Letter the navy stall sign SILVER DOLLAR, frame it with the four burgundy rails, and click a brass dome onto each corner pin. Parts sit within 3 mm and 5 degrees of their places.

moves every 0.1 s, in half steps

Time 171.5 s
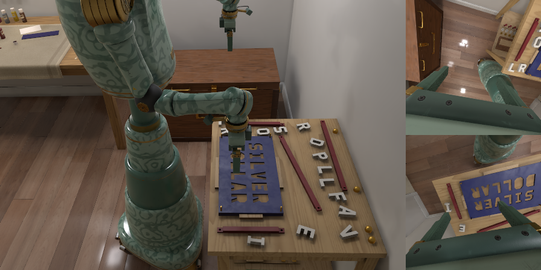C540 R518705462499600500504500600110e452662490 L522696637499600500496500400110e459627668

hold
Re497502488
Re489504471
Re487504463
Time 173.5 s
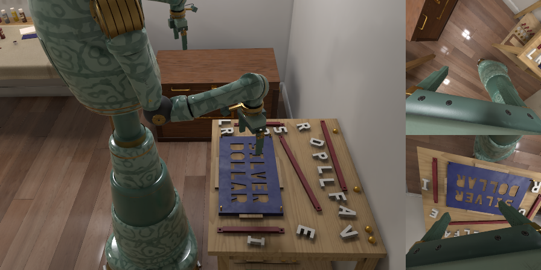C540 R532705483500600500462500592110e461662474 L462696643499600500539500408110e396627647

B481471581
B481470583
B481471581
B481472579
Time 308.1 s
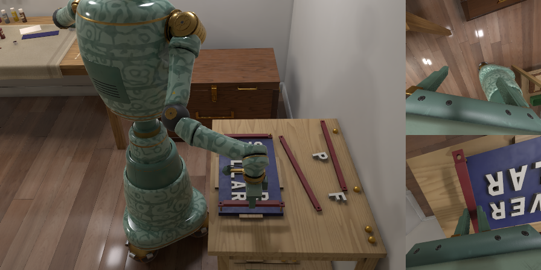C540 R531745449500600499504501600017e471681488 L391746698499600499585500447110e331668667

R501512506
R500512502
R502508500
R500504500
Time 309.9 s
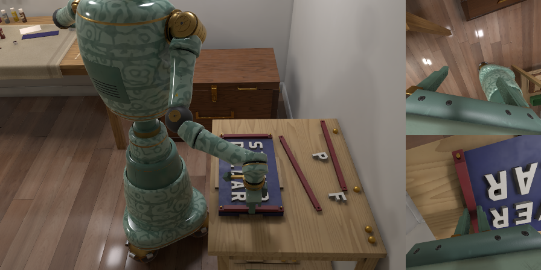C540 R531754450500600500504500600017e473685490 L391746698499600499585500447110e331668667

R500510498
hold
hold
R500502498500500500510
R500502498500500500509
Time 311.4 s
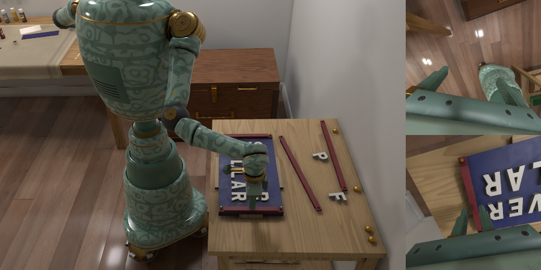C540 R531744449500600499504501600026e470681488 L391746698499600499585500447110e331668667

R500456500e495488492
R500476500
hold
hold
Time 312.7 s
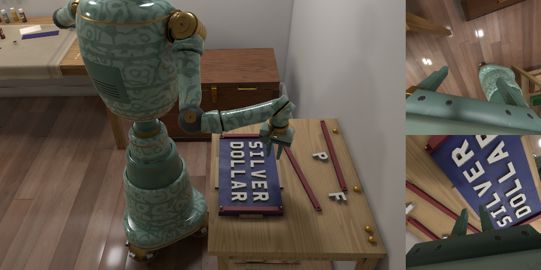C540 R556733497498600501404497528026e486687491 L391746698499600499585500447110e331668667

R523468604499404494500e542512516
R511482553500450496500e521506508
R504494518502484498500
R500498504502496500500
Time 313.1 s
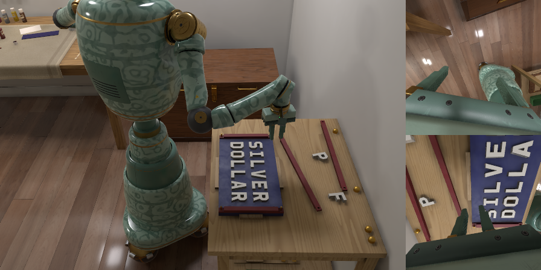C540 R560728512500600500402500483026e491688493 L391746698499600499585500447110e331668667

hold
hold
R513514491500502500504
R527528482
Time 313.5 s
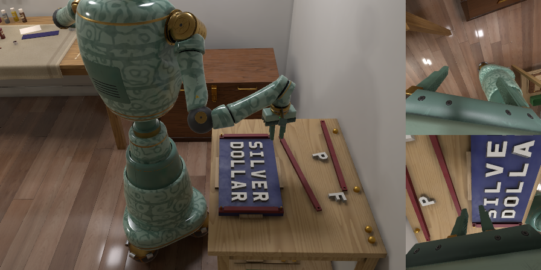C540 R560729511500600500402500483029e492689494 L391746698499600499585500447110e331668667

R540542474
R550550470
R557556467e544526542
R557558465e547520538
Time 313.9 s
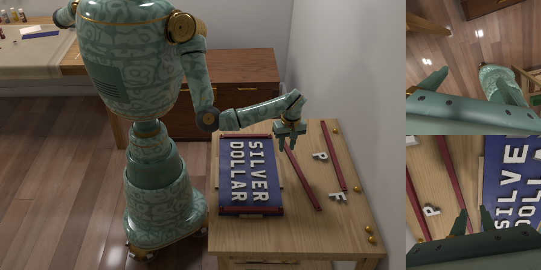C540 R570740505499600500401499483030e499694501 L391746698499600499585500447110e331668667

R553554467e547508530
R546548472
R532540481
R517532488
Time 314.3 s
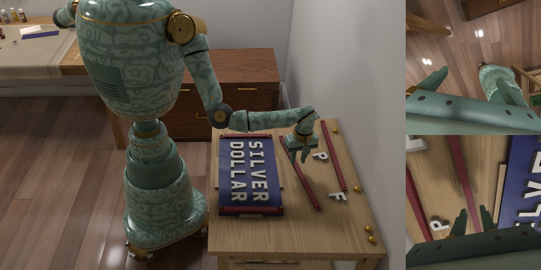C540 R580750499499600501402499483030e508695506 L391746698499600499585500447110e331668667

R508522495
R502512498
R500506498
hold
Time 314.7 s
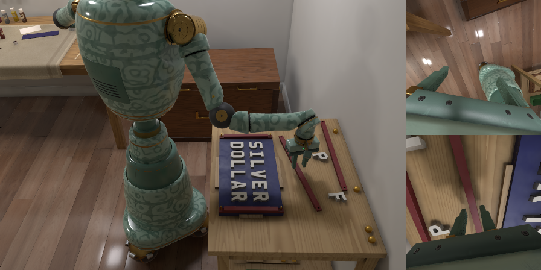C540 R581754498500600500402500483030e509695507 L391746698499600499585500447110e331668667

hold
hold
hold
R500512500
R502524502
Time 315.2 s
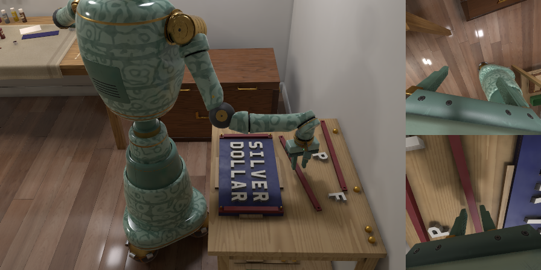C540 R581755498500600500401500483030e509695507 L391746698499600499585500447110e331668667

R502528502
R500522500
R500512500
R500504500
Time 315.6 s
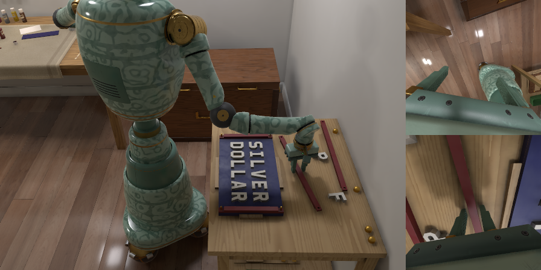C540 R581760498500600500402500483030e510695508 L391746698499600499585500447110e331668667

R500500500
R500500500500500500470
hold
hold
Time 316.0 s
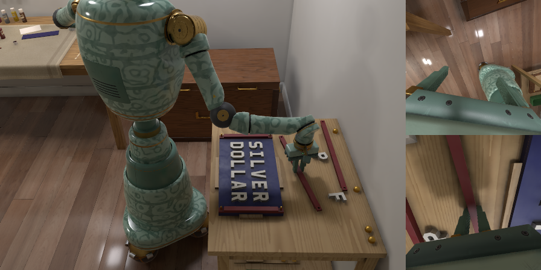C540 R581760498500600500402500483017e510695508 L391746698499600499585500447110e331668667

hold
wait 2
Re499496492
Re500482474
Re503470462
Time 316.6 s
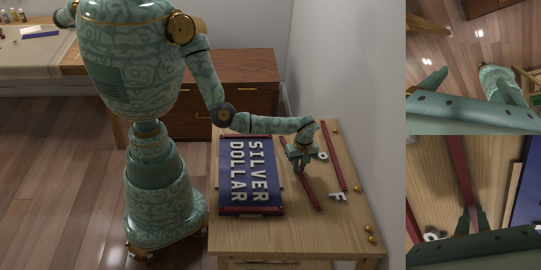C540 R581760498500600500402500483017e510694506 L391746698499600499585500447110e331668667

Re505462459
R498486498e501466464
R494462499
R474446500500502500500
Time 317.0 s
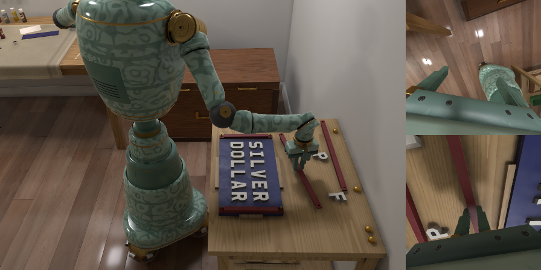C540 R580755498500600500401500483017e509687498 L391746698499600499585500447110e331668667

R440446499500506502500
R409458498500508502500
R395474497502508502500
R389488498502510502500
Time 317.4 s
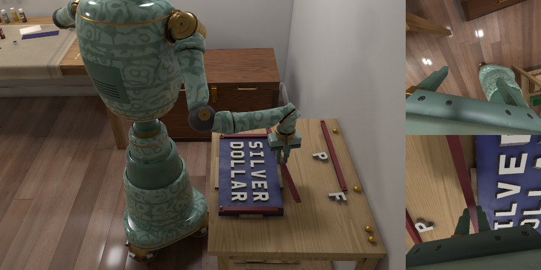C540 R561747498500600500401500488017e493684490 L391746698499600499585500447110e331668667

R387492498500510502500e389496490
R387492498500510502500
R387494498500510502500e388492510
R387494498502510500500e386494524
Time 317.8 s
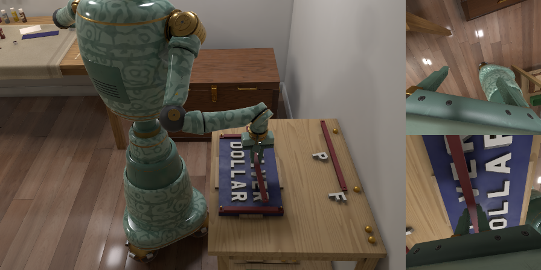C540 R537745498500600500400500496017e469682489 L391746698499600499585500447110e331668667

R387494498502510500500e384490532
R389494498500510502500e391482536
R396494499500508502500e399476539
R412500500500508502500e415478539
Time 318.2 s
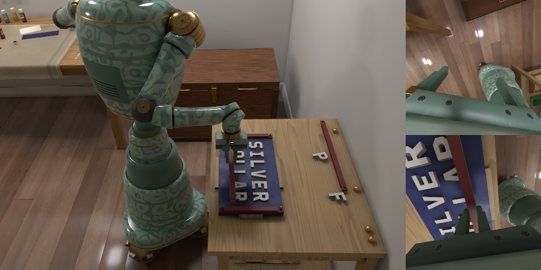C540 R514744498500600500400500502017e445679498 L391746698499600499585500447110e331668667

R436508500e441490537
R464514499e468500527
R486518499500502500500e489504515
R496516500e497506508
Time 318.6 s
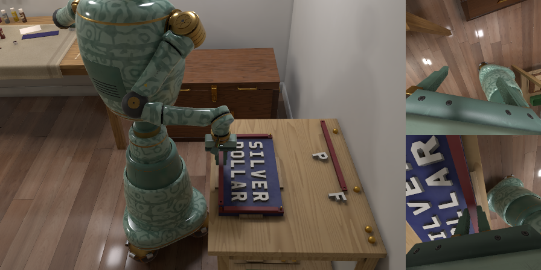C540 R507747498500600500400500505017e437678504 L391746698499600499585500447110e331668667

R500510500
hold
R502500500
hold
R500500500
hold
R500500500
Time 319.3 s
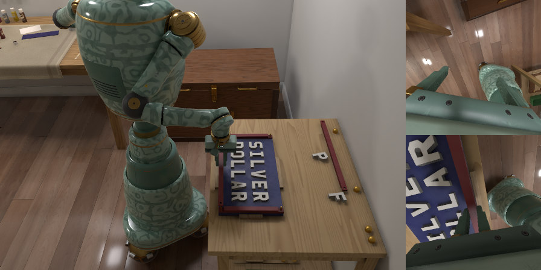C540 R507748498500600500400500505017e437679504 L391746698499600499585500447110e331668667

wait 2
R500504498
R500510498
R502516500
R502516500
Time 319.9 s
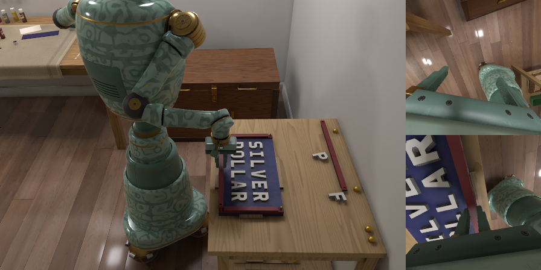C540 R507750498500600500400500505017e437680505 L391746698499600499585500447110e331668667

R500512500
R498510498
R498508498
R498508500e502496496
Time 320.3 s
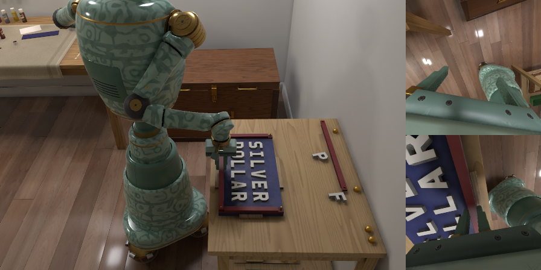C540 R507753498500600500400500505017e437681506 L391746698499600499585500447110e331668667

R498514500
R500516500
R500510500
hold
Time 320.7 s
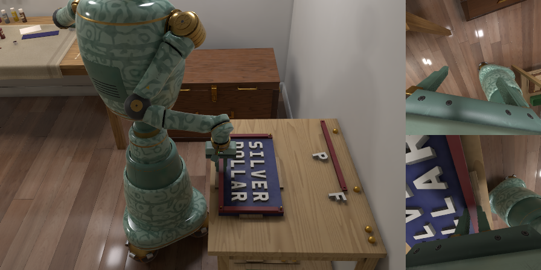C540 R507755498500600500400500505017e438681505 L391746698499600499585500447110e331668667

hold
R500502500500500500510
R500502500500500500509
hold
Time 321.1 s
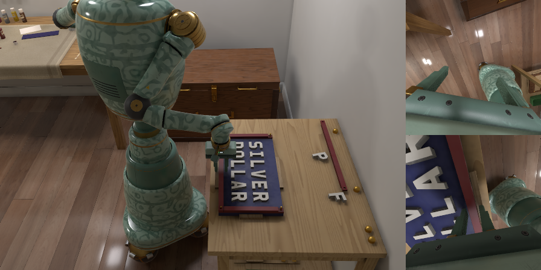C540 R507756498500600500400500505026e438681506 L391746698499600499585500447110e331668667

hold
hold
hold
R508478501
R522458504500500500503
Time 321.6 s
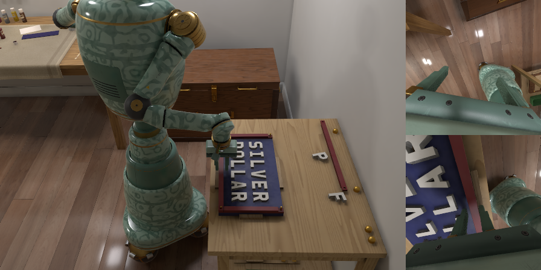C540 R508753498500600500400500505027e438681505 L391746698499600499585500447110e331668667

R555464511500500496500
R590482518499500494500
R608494523501500494500e588538472
R612498522501500492500e593538482
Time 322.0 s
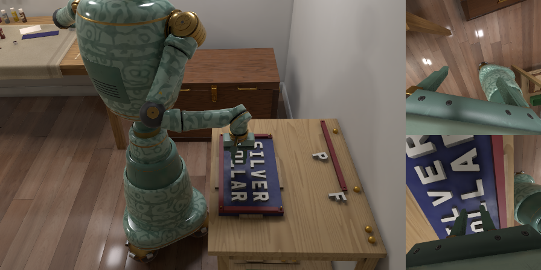C540 R528749502504600500400504505029e451684498 L391746698499600499585500447110e331668667

R611498525499500492500e595534488
R611498525499500492500e598528494
R613498524499500492500e598526500
R612496522499500492500e597522508
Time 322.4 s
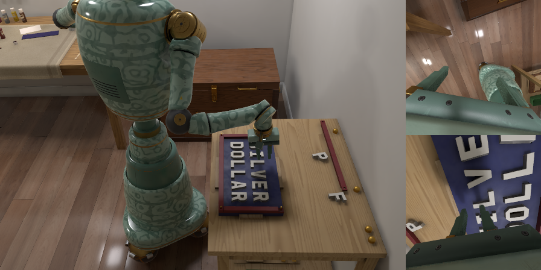C540 R552749507509600500401509505029e473690496 L391746698499600499585500447110e331668667

R611496525499500492500e595518512
R611496525499500490500e596514518
R613498524499500490500e594510524
R613498524499500492500e595504528
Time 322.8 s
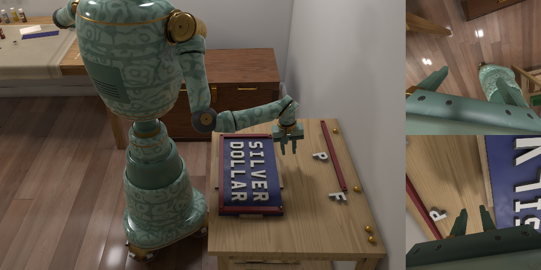C540 R576748512515599500401515505029e494694499 L391746698499600499585500447110e331668667

R610498523499500492500e593500532
R610498523499500490500e589494536
R611498525499500490500e590488540
R611498525499500492500e592480546
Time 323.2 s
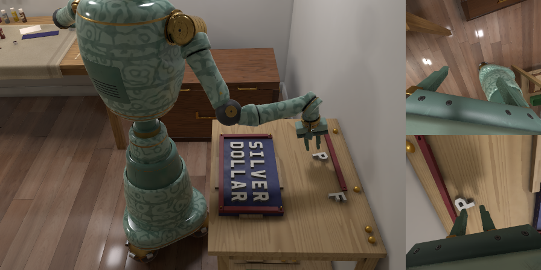C540 R601748517521598499402521505029e515692507 L391746698499600499585500447110e331668667

R604500523499500492500e587476551
R594504520499498492500
R567514514499498492500
R541524509
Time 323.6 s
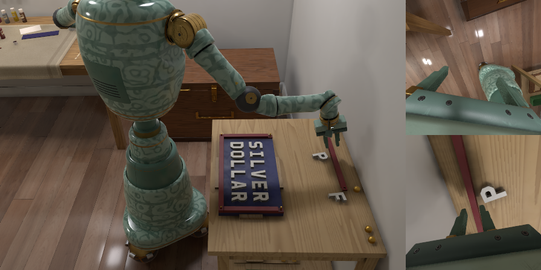C540 R618750520525597499403525504029e532686517 L391746699499600499585500447110e331668667

R516524505
R504516502
R498508500
R498504500
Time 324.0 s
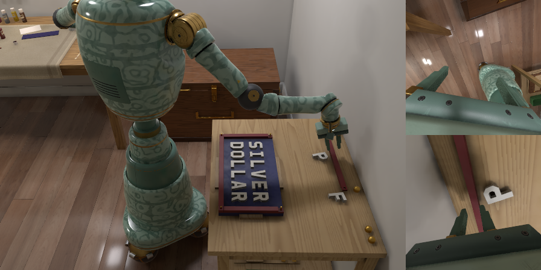C540 R620753521525597499403525504029e535686520 L391746698499600499585500447110e331668667

hold
hold
hold
R500514500
R500528500
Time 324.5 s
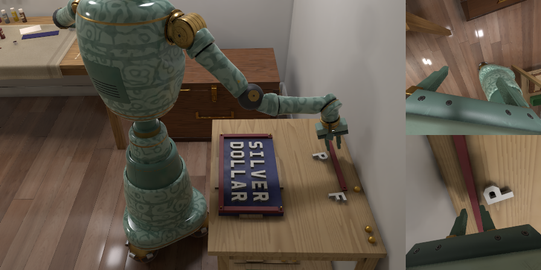C540 R620754521525597499403525504029e535686520 L391746698499600499585500447110e331668667

R500532500
R500528500
R500516500
hold
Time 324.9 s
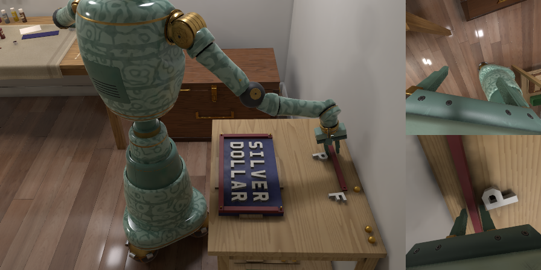C540 R620759521525597499403526504029e537686523 L391746699499600499585500447110e331668667

R500504498500500500471
hold
hold
hold
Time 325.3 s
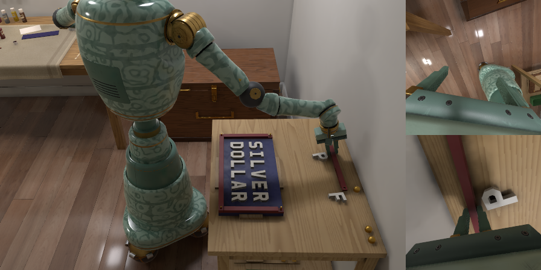C540 R620759521526597499403526504018e537686523 L391746699499600499585500447110e331668667

R500504500
hold
hold
R500482500
R494460497
